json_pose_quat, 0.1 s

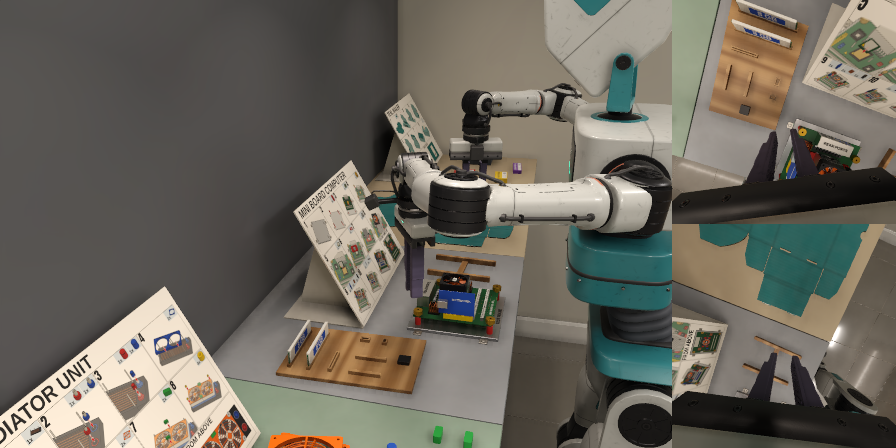R 370 -310 168, 0 0 -100, -97 -23 0, 26. L 433 131 120, -1 -1 -100, 48 -88 1, 24. Base. Camera 190 1304 722, 31 -88 -36, -95 -32 -3
{"right": {"position": [0.370, -0.310, 0.168], "rotation": [0.000, -0.784, 0.621, 0.000], "gripper": 0.026}, "left": {"position": [0.433, 0.131, 0.120], "rotation": [0.006, 0.968, 0.249, -0.004], "gripper": 0.024}, "base": [0.000, 0.000, 0.000]}

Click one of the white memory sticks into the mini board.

{"left": {"position": [0.475, 0.158, 0.110], "rotation": [0.003, 0.926, 0.377, -0.001]}}
